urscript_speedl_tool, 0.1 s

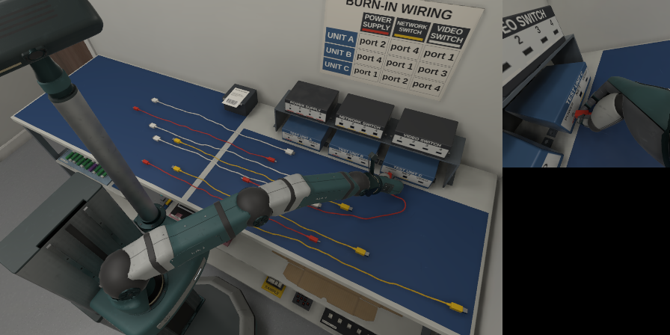R 399 930 653, 27 57 78, 85 24 -47, 0, tips 12 37 124, 16 58 126, 7 45 63. Base. Camera 1819, -8 78 62, 100 10 0

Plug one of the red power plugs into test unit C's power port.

speedl(in_tool([0.003, -0.003, 0.010, 0.00, 0.00, 0.00]), a=5)
rq_move(255)
set_thumb([0.000, 0.000, 0.000])
set_index([0.000, 0.000, 0.000])
set_middle([0.000, 0.000, 0.000])
set_base([0.000, 0.000, 0.00])
